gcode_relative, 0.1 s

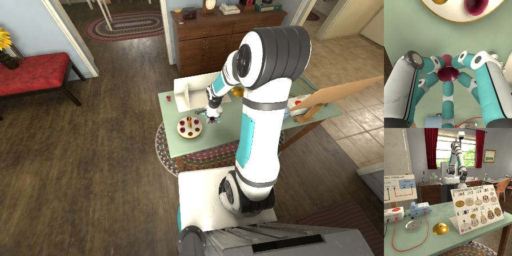R 518 -9 106, 9 -8 -99, 73 -67 12, 30, tips 0 -23 146, 22 -8 146, 14 19 146, -13 18 146, -22 -7 146. Base. Camera 10 179 837, 52 -6 -85, -12 -99 0

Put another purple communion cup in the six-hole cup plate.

G91 G1 X-3.3 Y13.8 Z-1.2 A-0.5 B0.1 C3.6 S15.1
